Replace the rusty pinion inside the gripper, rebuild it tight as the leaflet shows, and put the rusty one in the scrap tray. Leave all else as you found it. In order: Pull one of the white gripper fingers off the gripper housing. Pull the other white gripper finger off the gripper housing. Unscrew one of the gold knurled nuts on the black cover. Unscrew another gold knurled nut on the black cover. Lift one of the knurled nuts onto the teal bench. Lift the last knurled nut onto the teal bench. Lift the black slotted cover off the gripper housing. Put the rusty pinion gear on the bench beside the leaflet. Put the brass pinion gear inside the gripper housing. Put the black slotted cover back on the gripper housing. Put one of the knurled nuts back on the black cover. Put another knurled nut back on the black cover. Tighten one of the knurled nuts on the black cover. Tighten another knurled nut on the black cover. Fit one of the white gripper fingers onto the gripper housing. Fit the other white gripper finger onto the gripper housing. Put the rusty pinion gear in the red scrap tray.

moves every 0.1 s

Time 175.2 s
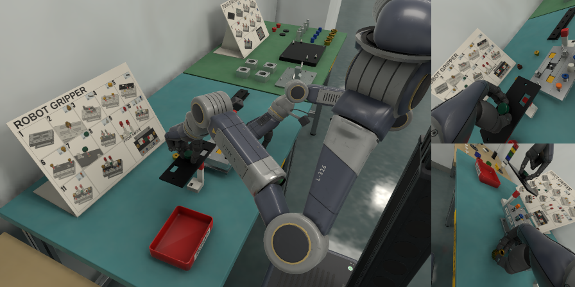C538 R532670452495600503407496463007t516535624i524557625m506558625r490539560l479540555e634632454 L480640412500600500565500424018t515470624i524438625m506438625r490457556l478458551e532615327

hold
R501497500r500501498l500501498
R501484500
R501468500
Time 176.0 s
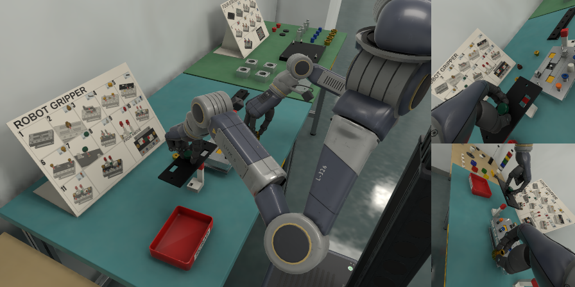C538 R530648452494600503407495464007t516535624i524557625m506558625r491542556l478541551e623634457 L480640412500600500565500424017t514470624i524438625m506438626r490457556l478458551e532615327

R460477507499504501500
R453492508499504501500t500513496
R452505507499504502500 Lt503481494
R458513506499504502500
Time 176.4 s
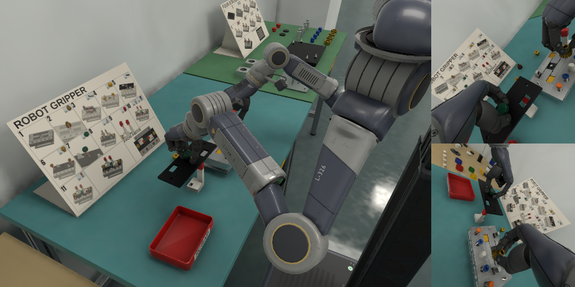C538 R510643455493600502405494469006t515535624i524556625m506558625r490543556l478542551e603634462 L480641412500600500565500424017t514470624i524438625m506438626r490457556l478458551e532615327

R476520503499503502500
R493524501
R502517500
hold
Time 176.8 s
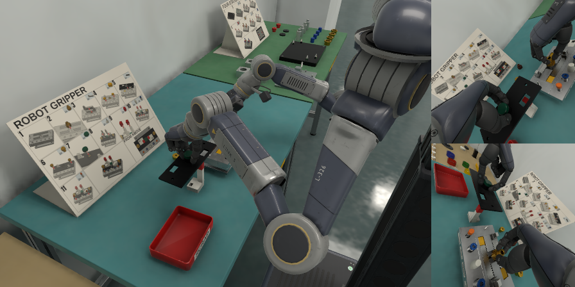C538 R503651456492600501404493472006t515535624i524556625m506558625r490543556l478542551e602634462 L480640412500600500565500424017t515470624i524438625m506438625r490457556l478458551e532615327

hold
hold
R501500501
R500501500
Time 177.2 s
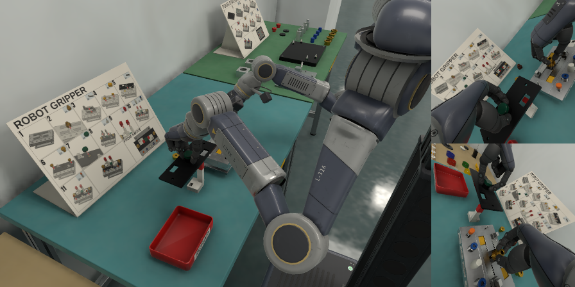C538 R503652456491600501404492472006t515535624i524556625m506558625r490543556l478542551e602634462 L480641412500600500565500424017t515470624i524438625m506438625r490457556l478458551e532615327

R500502500499500499500
R501502500
R501501500
R501501500
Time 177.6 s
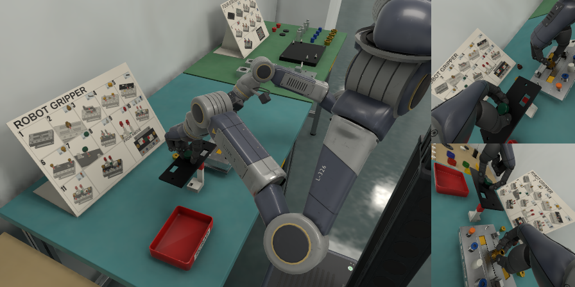C538 R503653456492600500404493472006t515535624i524556625m506558625r490543556l478542551e602634462 L480640412500600500565500424017t515470624i524438625m506438625r490457556l478458551e532615327

R501502500
R502502500
R502502500
R501503501
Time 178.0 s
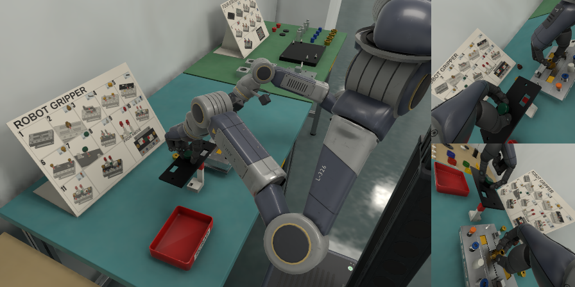C538 R503654456492600500404493472006t515535624i524556625m506558625r490543556l478542551e602634462 L480640412500600500565500424017t515470624i524438625m506438625r490457556l478458551e532615327

R501505501
R501505501
R501505500
R501505500
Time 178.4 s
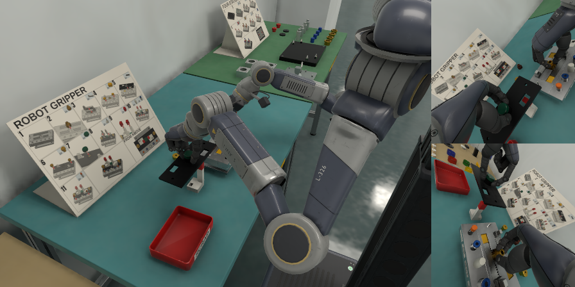C538 R503656456493600500404493472006t515535624i524556625m506558625r490543556l478542551e603634462 L480640412500600500565500424017t515470624i524438625m506438625r490457556l478458551e532615327

R501505500
R501504501
R501502501
hold
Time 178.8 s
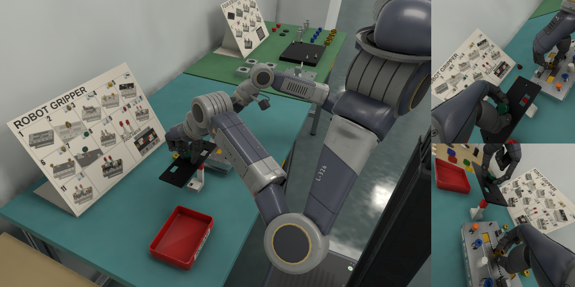C538 R503658456492600500404493472006t515535624i524556625m506558625r490543556l478542551e604634462 L480640412500600500565500424017t515470624i524438625m506438625r490457556l478458551e532615327

hold
R501499500
hold
hold
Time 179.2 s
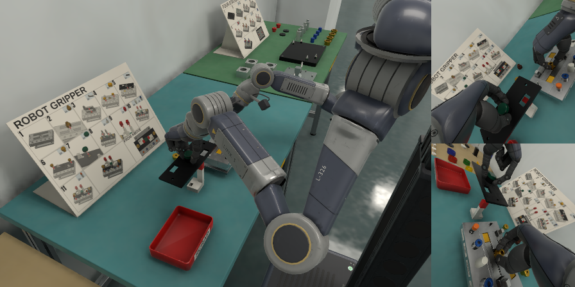C538 R503658456493600500404493472006t515535624i524556625m506558625r490543556l478542551e604634462 L480641412500600500565500424017t515470624i524438625m506438625r490457556l478458551e532615327

hold
R501500501t501512496m500494497
Rt500505499i499498499m500498499
R501501501t500499500i500501500m500501500
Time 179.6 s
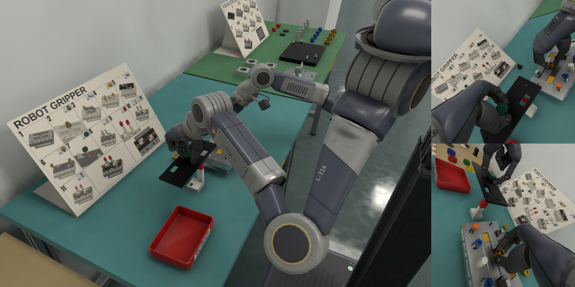C538 R503658456492600500404493472007t515535624i524556625m506558625r490543556l478542551e604634462 L480640412500600500565500424017t515470624i524438625m506438625r490457556l478458551e532615327

Rt500498500i500502500m500502500
Rt500497500i500503500m500503500
Rt500496500i500504500m500504500
Rt499493500i500507500m500505500r500498504l500499503
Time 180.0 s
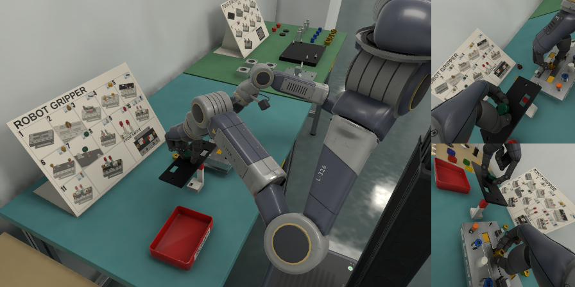C538 R503658456492600500404493472012t516533624i525560625m506562626r490543556l478542551e604634462 L480640412500600500565500424017t515470624i524438625m506438625r490457556l478458551e532615327

Rt499493501r500499504
Rt499493501i499503500r500498507l501498506
Rt499493501r500500504
Rr500500503l500500503
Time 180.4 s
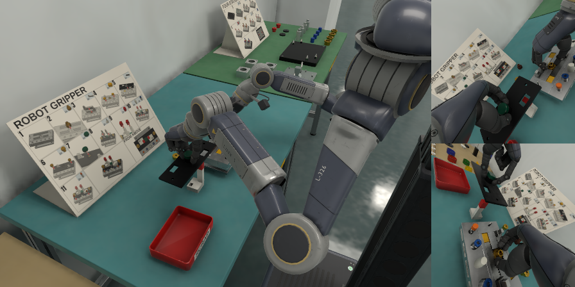C538 R502658456492600501404493472021t515529624i524565625m506565626r490541562l479539557e604634462 L480640412500600500565500424017t515470624i524438625m506438625r490457556l478458551e532615327

Rt499494501r500500502l500500502
R502500500r500500502
R502492500
R502481500t500493501i500504500m500503500r500500501l501500501
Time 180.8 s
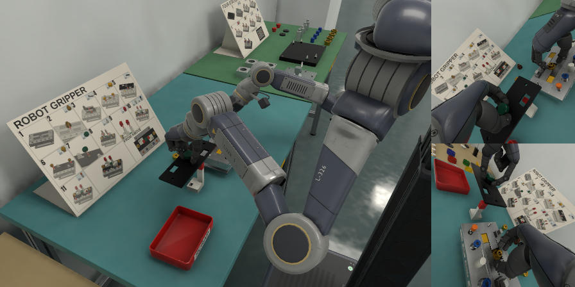C538 R503655456493600500404493472026t514524625i524565625m506565626r490541565l478539559e603634462 L480640412500600500565500424017t515470624i524438625m506438625r490457556l478458551e532615327

R503470508t500497500i500505500m500505500r500499501
R504465518500501499500t501500500i500505500
R506475533499501498500r500499501
R509490546499501498500 L502499501
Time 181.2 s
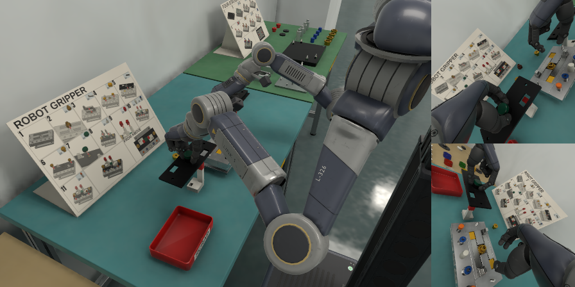C538 R504644466494600500404494473033t515522625i524570625m506570626r490540566l479539559e598633464 L480640412500600500565500424017t515470624i524438625m506438625r490457556l478458551e532615327

R510498552500502498500 L507500511
R510500553500502497500 L514500524
R511500553500501497500 L520500535500500501500
R510500553500501498500 L523500542
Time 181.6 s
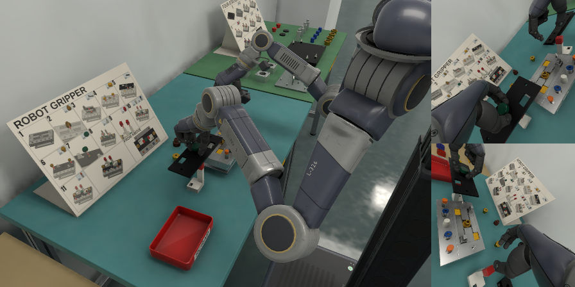C538 R508644490498600500403498475032t515523625i524570625m506570626r490540566l479539559e594632469 L486641424500600500565500424017t515470624i524438625m506438625r490457556l478458551e529616333

R509499545500502498500 L524500545500500502500e482502531
R507499534 L525501544e481500533
R504499519 L525501544e482499536
R502499506 L524501543500500501500e484498539
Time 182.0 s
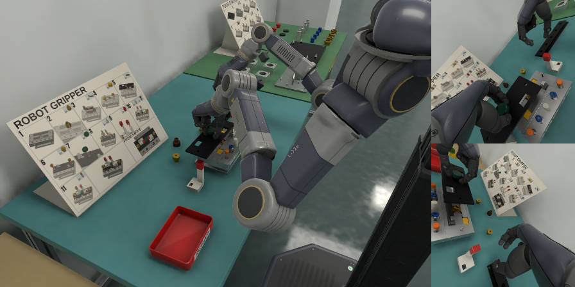C538 R510644503499600500403499477032t515523625i524570625m506570626r490540566l479539559e591630474 L496642444498600500565501424017t515470624i524438625m506438625r490457556l478458551e521617347

L522502538e489498536
L519506532500500501500e493499530
L512512520e499502517
R501500499500500499500 L505516508501500501500e505505503
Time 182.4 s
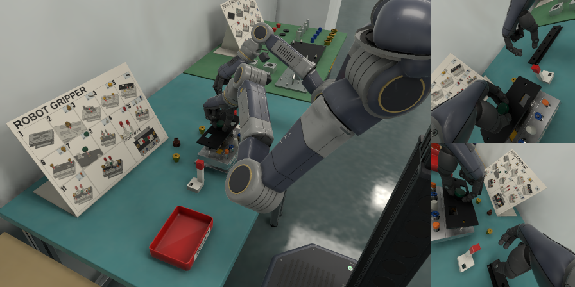C538 R510644503499600500403499477032t515523625i524570625m506570626r490540566l479539559e591630474 L503646456497600499565501424017t515470624i524438625m506438625r490457556l478458551e518617360

R501499498 L501512500
hold
R501499499
hold
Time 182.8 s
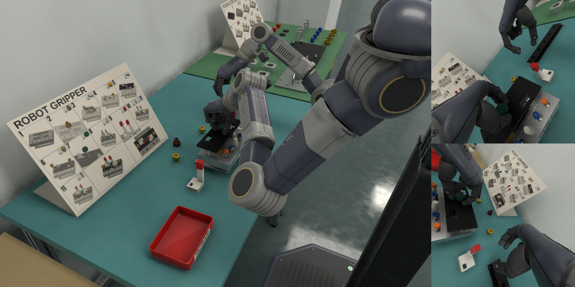C538 R511644502500600500403500477032t515523625i524570625m506570626r490540566l479539559e590630474 L502649456497600500565502424017t515470624i524438625m506438625r490457556l478458551e519618359

L502499500
L502500500499498500500
L501501500499497501500
L500503500499498501500
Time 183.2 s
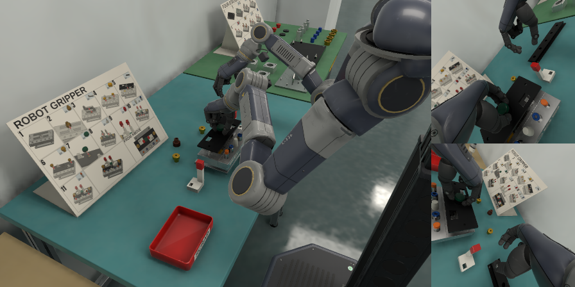C538 R511644502500600500403500477032t515523625i524570625m506570626r490540566l479539559e590630474 L503649456496600499567502426017t515470624i524438625m506438625r490457556l478458551e519618360

L501504499
L501504499
L501504499
L501504499
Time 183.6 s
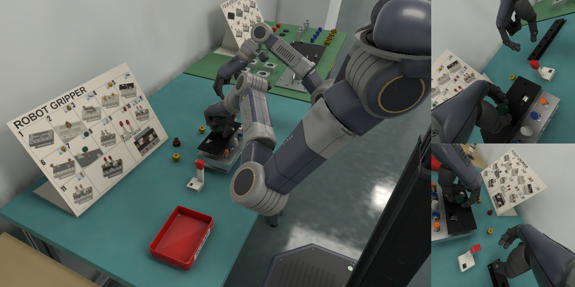C538 R511644502500600500403500477032t515523625i524570625m506570626r490540566l479539559e590630474 L503652456496600498567501426017t515470624i524438625m506438625r490457556l478458551e520619360

L501504499
L501505500
L501505500
L501504499
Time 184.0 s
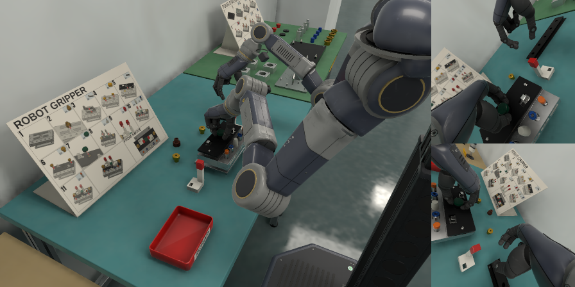C538 R511644502500600500403500477032t515523625i524570625m506570626r490540566l479539559e590630474 L503654456496600498567501426017t515470624i524438625m506438625r490457556l478458551e521619360

L501504499
L501504499
L501504499
hold
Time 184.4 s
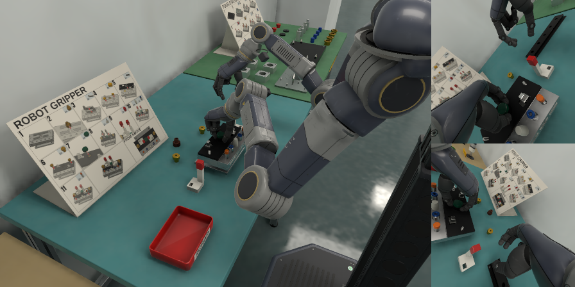C538 R511644502500600500403500477032t515523625i524570625m506570626r490540566l479539559e590630474 L503656456496600498567501426017t515470624i524438625m506438625r490457556l478458551e523620359

L501500500
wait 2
L501501499t502484496i499507498m500509496
Lt501494499i500503500m500504499
Lt500501500i500499500m500499500
Lt500502500i500498500m500498500
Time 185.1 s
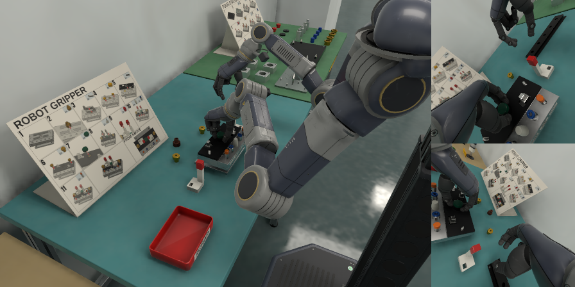C538 R511644502500600500403500477032t515523625i524570625m506570626r490540566l479539559e590629474 L503656456496600498567501426020t515472624i524437625m506437626r490457556l478458551e522620359

Lt500503500i500497500m500497500
Lt500504500i500496500m500496500
Lt500507500i500494500m500493500r500501502l500500502
Lt500508500m500494499r500502506l501502505
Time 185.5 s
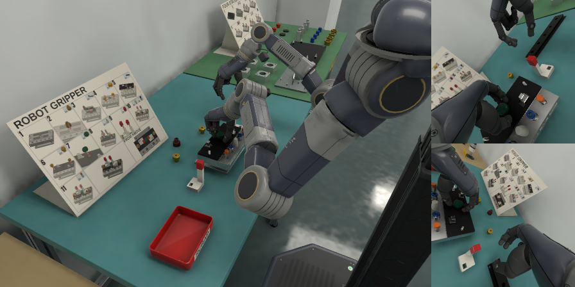C538 R511644502500600500403500477032t515523625i524570625m506570626r490540566l479539559e590630474 L503656456496600498567501426029t515475624i524431625m506431626r490457557l478458552e522620359

L501500499t500507500r500502504l500502503
Lt500506500r500502506l501502505
Li500499500r500501505l500501504
Ll501501504
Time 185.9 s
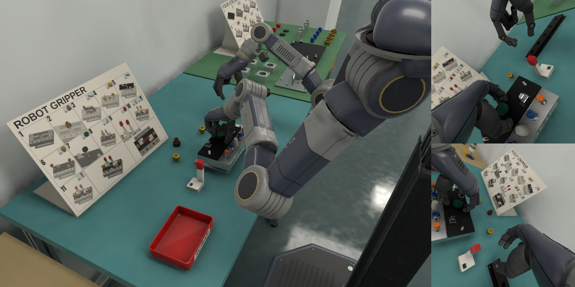C538 R511644502500600500403500477032t515523625i524570625m506570626r490540566l479539559e590630474 L503656456496600498567501426037t515481624i524429625m506428625r490460564l478461558e523620359

L501499499t500501500
L501493499t500500501r500500501
L500486500t500498500e492494502
L499478500t500497500e488490504
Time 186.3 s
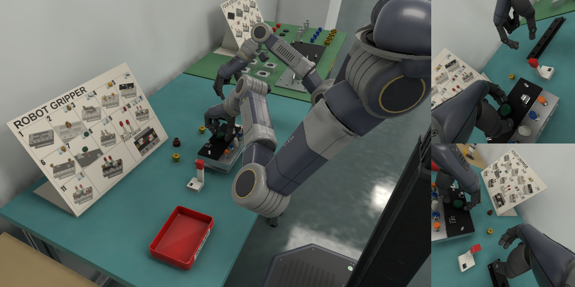C538 R511644502500600500403500477032t515523625i524570625m506570626r490540566l479539559e590629474 L503652456496600498567501426037t515480624i524429625m506428625r490460566l479461559e521619360

R499500499 L495473498500501500500t500497500
R491500494 L480480496500506499500
R481501489500499500500 L462492493500512498500
R470502484500498500500 L452499490501514498500
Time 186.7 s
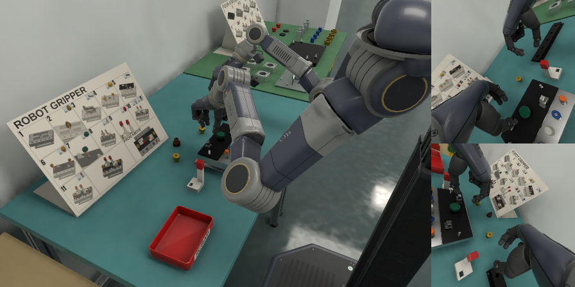C538 R505645500500600500403500476032t515523625i524570625m506570626r490540566l479539559e588628474 L491646454497600498557500418035t515478624i524429625m506428625r490460566l479461559e515614358

R463502480500498501500 L451501490501514498500
R463504480500498501500 L452501491501514499500
R465508481500498500500 L454503491501514499500
R475520486 L464515493501511499500e490488501
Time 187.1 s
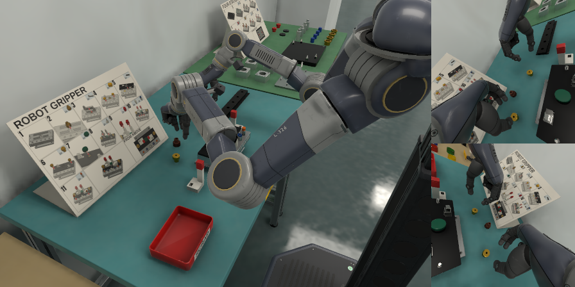C538 R488648491501600500404501473032t515523625i524571625m506570626r490540566l479539559e580624475 L470648450500600500539500408035t515478624i524429625m506428625r490460566l479461559e509607354

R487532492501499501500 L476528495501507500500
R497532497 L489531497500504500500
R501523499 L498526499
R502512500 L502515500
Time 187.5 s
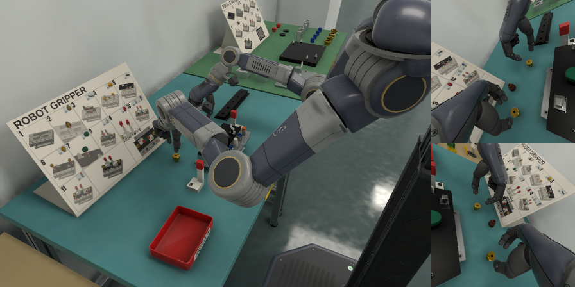C538 R486660490500600500404500472032t515523625i524571625m506570626r490540566l479539559e580625473 L465660449501600500534499406035t515478624i524429625m506428625r490460566l479461559e510607356

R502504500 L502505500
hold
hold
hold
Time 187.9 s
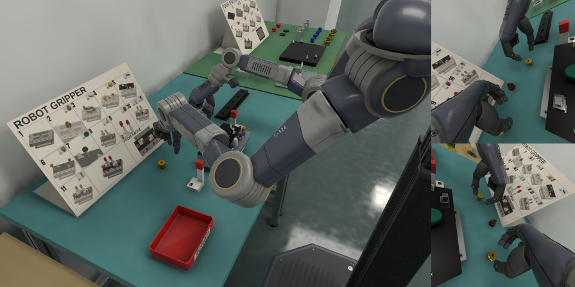C538 R486661490500600500404500472032t515523625i524571625m506570626r490540566l479539559e581625473 L465661449500600500534500406035t515478624i524429625m506428625r490460566l479461559e510608356

hold
hold
L489499490t500498500
L477499481t501491498i499503499m500503499r500500499l500499499
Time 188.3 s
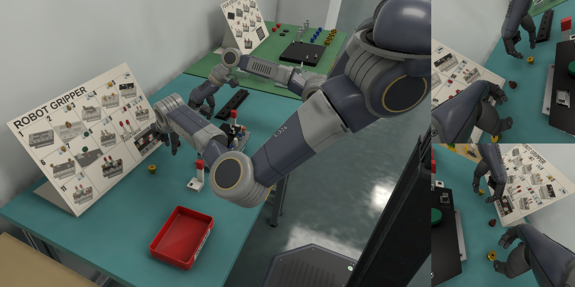C538 R486661490500600500404500472032t515523625i524571625m506570626r490540566l479539559e581625473 L462661446500600500535500406033t515477624i524429625m506428625r490460566l479461559e510608355

L474499478t500496499i499501500m500501500r500500501l500499500
L479499482t501491498i499505499m500505499r500500498l500499499
L488499489t499504501i500499501m501500501r500500501l500500501
hold
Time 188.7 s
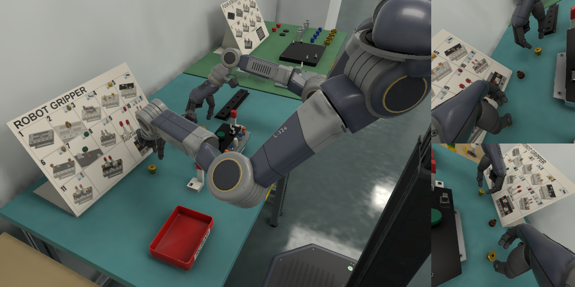C538 R486661490500600500404500472032t515523625i524571625m506570626r490540566l479539559e581625473 L454661440501600500534500406026t515472623i523431625m506431625r490460565l479461559e509606354

hold
Lm500499500
Lt500501500
hold
L497499497e497497499
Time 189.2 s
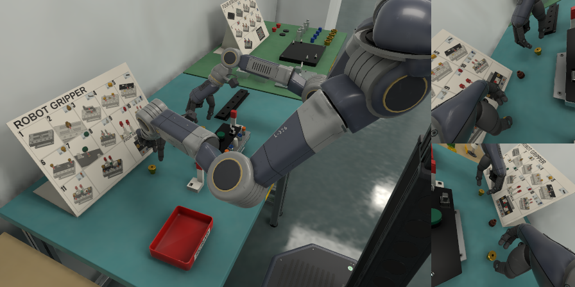C538 R486661490500600500404500472032t515523625i524571625m506570626r490540566l479539559e581625473 L454661440500600500534500406031t515476624i523430626m507430625r490460566l479461560e509606354

L491499491e496495499
L487499487e497495499
L487499488
R501500500 L491500492
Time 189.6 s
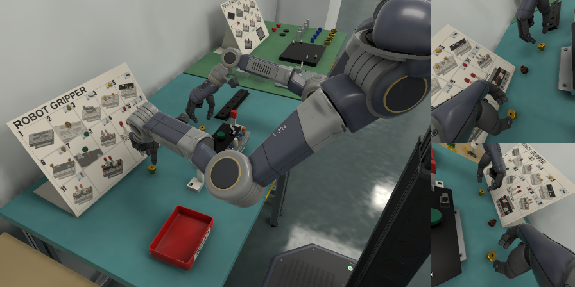C538 R486661490500600500404500472032t515523625i524571625m506570626r490540566l479539559e581626473 L449661435500600500535500406032t515476624i523430626m507430625r490460566l479461560e508605353

L497499497
hold
hold
hold
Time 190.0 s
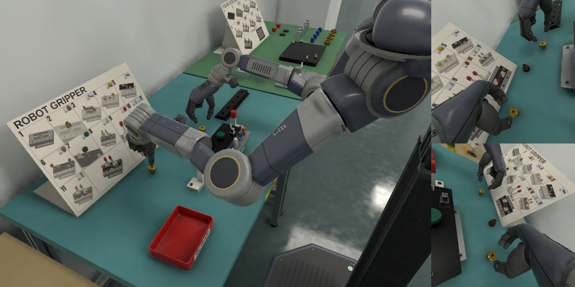C538 R486661490500600500404500472032t515523625i524571625m506570626r490540566l479539559e581626473 L448661435500600500534500406032t515476624i523430626m507430625r490460566l479461560e507604353

R501511499 L502511500500500501500
R501522499 L502523501
R501525499499500500500 L502525501
R501519500 L501519500
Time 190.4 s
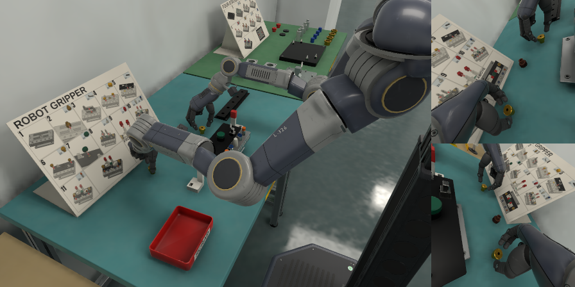C538 R486669489500600499404500472032t515523625i524571625m506570626r490540566l479539559e582626473 L448670435500600500534500406032t515476624i523430626m507430625r490460566l479461560e509607355

R502511500 L501510500
hold
R501499500
Rt500506500i500496500m500495500 Lt500496500i500505500m500504500
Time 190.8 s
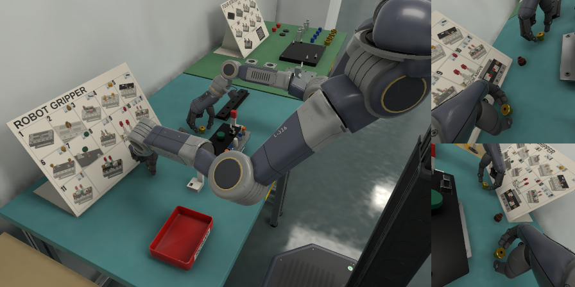C538 R486671489500600499404500472032t515523625i524570625m506570626r490540566l479539559e582626473 L448671435500600500534500406031t515476624i523430626m507430625r490460566l479461560e510608356

Rt500507500i500495500m500494500 Lt500495500m500505500
Rt500507500i500495500m500494500 Li500506500m500505500
Rt500506500i500495500m500494500 Lt500496500i500506500m500505500
Rt500506500i500495500m500494500 Lt500496500i500506500m500505500
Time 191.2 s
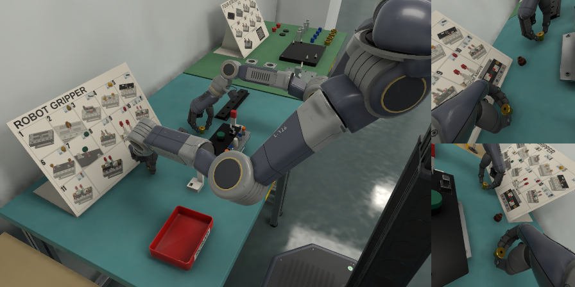C538 R486671489500600499404500472019t515529625i524565626m506563626r490540566l479539559e582626473 L448671435500600500534500406020t515472624i523436626m506436625r490460566l479461560e510608356

Rt500501499i500497500m500499499 Lt500501500i500501499m500505500
Rt500508498i500497499m500497498 L502500500t500499500i500503499m500501500
Rt501514496i499495498m500495497r500500497l500500498 Lt501493498i500505499m500502499r500500499l500500499
Rt501518495i499494498m500493497 Lt502486497i499507499m500503498r500500497l500500497
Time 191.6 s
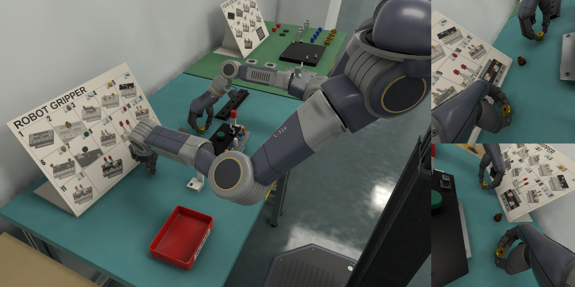C538 R486671489500600499404500472017t515531625i524564626m506563625r490540564l479539558e582626473 L448671435500600500535500406019t515472624i524438626m507438625r490460566l478461559e510608356

Ri499493498m500492497r500500497l501500497 Lt501488497l501500497
Ri499492498r500500497 Lt501488497m499504498r500500497
Rl501501498 Li499507498m499505498r500500497l501499498
Rr500500497l500500498 Ll501500498
Lr500500497l500500498
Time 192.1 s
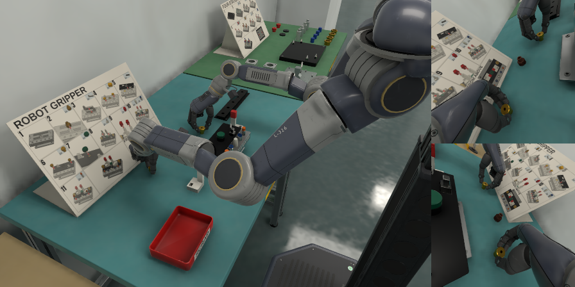C538 R486671489500600499404500472017t515531625i524563626m507563625r490540560l479540555e582626473 L448671435500600500534500406017t515471624i524438626m506438625r490460561l479460555e510608356

Rt502516495r500501497l500500498 Lt502488497r500500497l500500498
Li499508498l500500498
Rr500501498l500501498 Lr500499497l500499498
R501497500 L501496500
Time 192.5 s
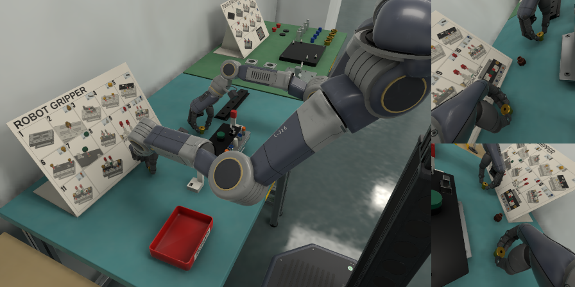C538 R486671489500600499404500472016t516531625i524564626m507563625r490541558l479540553e582626473 L448671435500600500534500406017t515471624i524438626m506439625r490459558l479460553e510608356

R501484500r500501498l500501498 L501483500t501487496l500499498
R501469500 L501467500i498508497r499499499e492489491
R501457500 L502454499m500505498l500499499e490485489
R504451498r499502499l500501500 L505449499t502485496i498509497m500506498r500499499e491484489
